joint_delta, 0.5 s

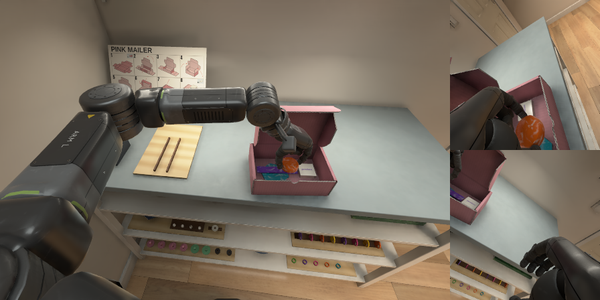R joints 76 94 -66 135 73 -60 38, 369 -329 1051, 8 2 -100, 98 17 8, 44, tips 15 17 124, 21 77 126, 4 76 125, -12 77 122, -27 79 109. L joints 87 31 -87 98 76 -56 17, 490 9 983, -1 1 -100, -59 81 1, 28, tips 16 -18 124, 15 -76 125, 7 -45 63, -10 -43 56, -22 -41 51. Torso joints 318. Base. Head 23 44. Camera 78 30 1412, 65 28 -71, 39 -92 -1

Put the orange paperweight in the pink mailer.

R503499503501503495500501t500500500m500500500r500500500l500500500 L426409473370443570474485t502479496i503520496m500501500r500500500l501501501 T498
